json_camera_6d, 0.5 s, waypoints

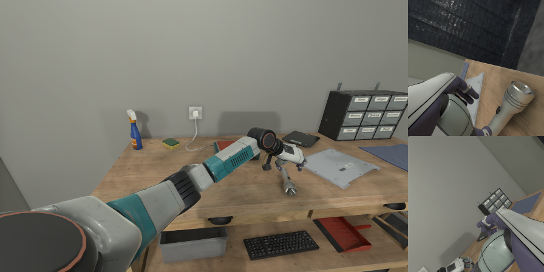R 442 81 229, -57 -26 78, 80 -38 46, 93, tips 15 -10 122, 21 103 119, 4 105 123, -13 105 119, -28 101 98. L 344 128 650, 28 60 75, -95 8 29, 54, tips 15 -13 122, 21 -82 123, 4 -81 123, -13 -82 120, -28 -83 106. Camera 455, 0 -92 -40
{"right": {"position": [0.442, 0.081, 0.229], "rotation": [-0.180, -0.888, -0.422, 0.803, -0.381, 0.459], "gripper": 0.093, "thumb": [0.015, -0.010, 0.122], "index": [0.021, 0.103, 0.119], "middle": [0.004, 0.105, 0.123], "ring": [-0.013, 0.105, 0.119], "little": [-0.028, 0.101, 0.098]}, "left": {"position": [0.344, 0.128, 0.650], "rotation": [-0.115, 0.793, -0.599, -0.953, 0.080, 0.290], "gripper": 0.054, "thumb": [0.015, -0.013, 0.122], "index": [0.021, -0.082, 0.123], "middle": [0.004, -0.081, 0.123], "ring": [-0.013, -0.082, 0.120], "little": [-0.028, -0.083, 0.106]}}

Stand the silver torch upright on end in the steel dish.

{"right": {"position": [0.443, 0.081, 0.229], "rotation": [-0.180, -0.888, -0.422, 0.803, -0.381, 0.459], "gripper": 0.093, "thumb": [0.015, -0.010, 0.122], "index": [0.021, 0.103, 0.119], "middle": [0.004, 0.105, 0.123], "ring": [-0.013, 0.105, 0.119], "little": [-0.028, 0.101, 0.098]}, "left": {"position": [0.346, 0.171, 0.676], "rotation": [-0.128, 0.792, -0.597, -0.950, 0.074, 0.302], "gripper": 0.041, "thumb": [0.015, -0.019, 0.122], "index": [0.021, -0.075, 0.123], "middle": [0.004, -0.073, 0.123], "ring": [-0.013, -0.073, 0.120], "little": [-0.028, -0.078, 0.107]}}
